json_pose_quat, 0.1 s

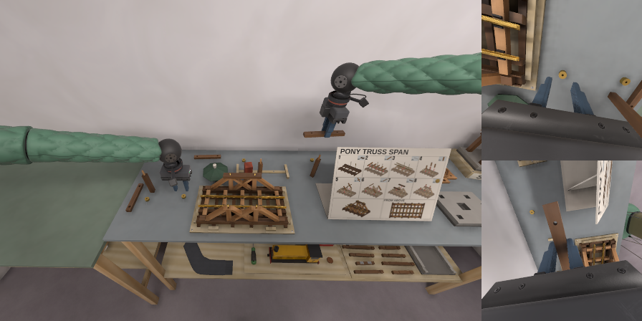R 775 -319 1165, 0 -1 -100, -100 -8 0, 21. L 653 271 950, -1 0 -100, -1 100 0, 38. Base. Head 1 43. Camera 149 1 1598, 72 2 -69, 3 -100 0
{"right": {"position": [0.775, -0.319, 1.165], "rotation": [0.001, 0.736, -0.677, 0.003], "gripper": 0.021}, "left": {"position": [0.653, 0.271, 0.950], "rotation": [0.003, 0.005, -1.000, -0.001], "gripper": 0.038}, "base": [0.000, 0.000, 0.000], "head": [0.025, 0.750]}

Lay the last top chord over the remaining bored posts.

{"right": {"position": [0.742, -0.276, 1.187], "rotation": [0.003, 0.734, -0.680, 0.001], "gripper": 0.000}, "left": {"position": [0.653, 0.272, 0.943], "rotation": [0.002, 0.004, -1.000, 0.000]}, "head": [0.023, 0.749]}
